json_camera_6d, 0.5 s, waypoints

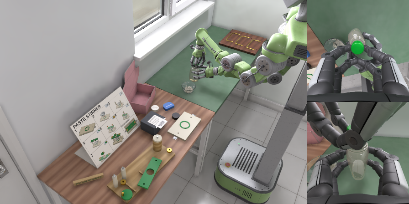R 316 -226 2018, -86 -2 50, 41 -61 68, 40, tips 18 -28 146, 18 28 146, -18 28 146, -18 -28 146. L 325 -268 1962, 0 75 66, 82 -39 43, 23, tips 19 18 146, 18 -21 147, -18 -5 142, -18 5 142. Base. Camera 1275, 0 -75 -67
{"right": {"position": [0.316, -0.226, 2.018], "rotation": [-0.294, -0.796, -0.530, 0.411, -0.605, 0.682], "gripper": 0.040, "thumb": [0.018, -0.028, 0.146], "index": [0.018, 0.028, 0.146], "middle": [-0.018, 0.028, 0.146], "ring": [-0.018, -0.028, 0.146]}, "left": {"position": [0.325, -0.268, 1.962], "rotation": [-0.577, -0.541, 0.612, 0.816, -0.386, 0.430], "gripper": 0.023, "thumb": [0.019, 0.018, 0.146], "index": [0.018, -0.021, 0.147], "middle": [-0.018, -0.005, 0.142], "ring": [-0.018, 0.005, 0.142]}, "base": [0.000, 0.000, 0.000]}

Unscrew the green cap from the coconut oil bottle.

{"right": {"position": [0.316, -0.226, 2.018], "rotation": [-0.292, -0.797, -0.529, 0.410, -0.604, 0.684], "gripper": 0.026, "thumb": [0.018, -0.002, 0.136], "index": [0.018, -0.010, 0.129], "middle": [-0.018, -0.010, 0.129], "ring": [-0.018, 0.010, 0.129]}, "left": {"position": [0.332, -0.279, 1.972], "rotation": [-1.000, 0.014, -0.018, -0.023, -0.663, 0.749], "gripper": 0.008, "thumb": [0.019, -0.003, 0.137], "index": [0.018, 0.011, 0.132], "middle": [-0.018, 0.011, 0.133], "ring": [-0.018, -0.011, 0.133]}, "base": [0.000, 0.000, 0.000]}
